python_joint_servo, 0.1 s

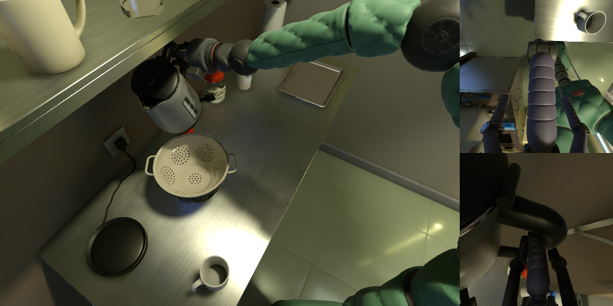R joints 39 21 15 75 -18 -15 -88, 656 -698 411, 82 -48 -31, 25 -18 95, 33. L joints -22 37 -4 82 -19 73 29, 569 36 394, 0 0 -100, 0 -100 0, 102. Torso joints 396. Camera 476 -74 822, 2 -58 -82, -100 -4 1
right.servo_j([0.683, 0.360, 0.268, 1.315, -0.321, -0.270, -1.542])
right.gripper.move(0.033)
left.servo_j([-0.382, 0.641, -0.061, 1.436, -0.339, 1.277, 0.506])
left.gripper.move(0.102)
torso.move(0.396)

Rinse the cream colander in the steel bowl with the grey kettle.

right.servo_j([0.575, 0.353, 0.319, 1.289, 0.110, -0.265, -1.870])
right.gripper.move(0.001)
left.servo_j([-0.383, 0.638, -0.061, 1.439, -0.339, 1.276, 0.507])
